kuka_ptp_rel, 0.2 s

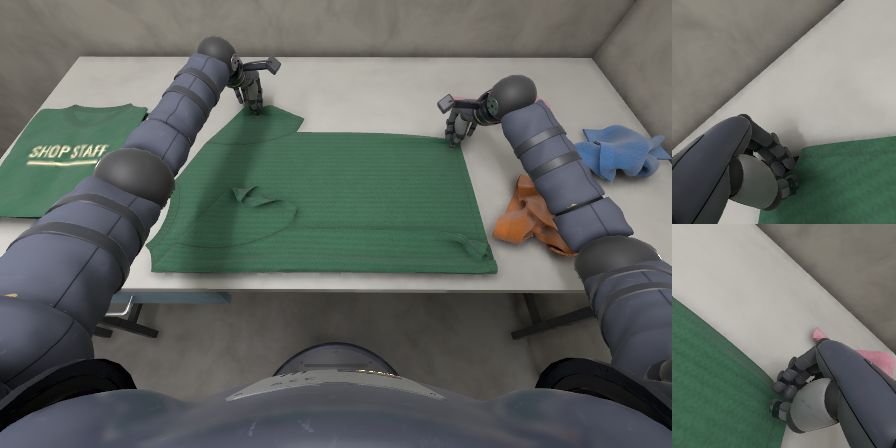R joints 42 34 -32 82 33 -70 23, 658 -289 816, 0 0 -100, 100 0 0, 6, tips 15 35 124, 21 56 126, 4 56 125, -13 56 122, -28 56 110. L joints 64 12 -39 36 31 -56 14, 779 212 816, 0 0 -100, -100 1 0, 7, tips 15 -34 124, 21 -56 125, 4 -56 125, -13 -54 121, -28 -58 109. Torso joints 641. Base. Head 0 60. Camera 115 0 1336, 50 0 -87, 0 -100 0

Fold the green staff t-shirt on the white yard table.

R: PTP_REL {A1 -0.44, A2 0.34, A3 0.14, A4 0.81, A5 0.01, A6 -0.20, A7 0.28}
R: GRIP(0.2)
R: SET_thumb({thumb_x 0.2, thumb_y 2.8, thumb_z 0.0})
R: SET_index({index_x 0.1, index_y -4.0, index_z 0.1})
R: SET_middle({middle_x 0.0, middle_y -3.1, middle_z 0.0})
R: SET_ring({ring_x 0.0, ring_y -3.2, ring_z 0.1})
R: SET_little({little_x -0.4, little_y -3.8, little_z -1.0})
L: PTP_REL {A1 -0.70, A2 0.51, A3 -0.06, A4 1.79, A5 -0.28, A6 -0.72, A7 0.73}
L: GRIP(0.0)
L: SET_thumb({thumb_x 0.0, thumb_y -2.6, thumb_z 0.0})
L: SET_index({index_x 0.0, index_y 3.3, index_z 0.0})
L: SET_middle({middle_x 0.0, middle_y 3.2, middle_z -0.1})
L: SET_ring({ring_x 0.0, ring_y 2.7, ring_z -0.4})
L: SET_little({little_x -0.1, little_y 4.2, little_z 0.0})
